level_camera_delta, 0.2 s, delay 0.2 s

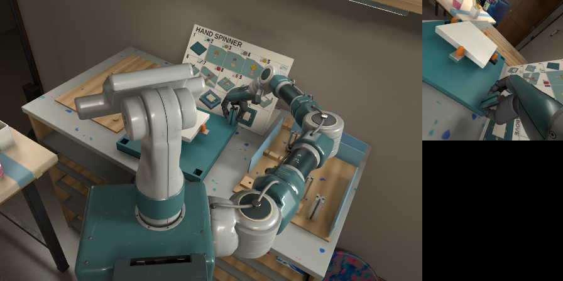R 152 785 974, -1 100 2, -91 -2 42, 25, tips 15 27 125, 24 67 126, 7 67 126, -10 43 56, -22 42 51. Base. Camera 1708, 6 68 73, 100 -9 0

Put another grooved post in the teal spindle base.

R500500500500500500510t500495500i500505500m500505500r500498509l500498505 B500500500
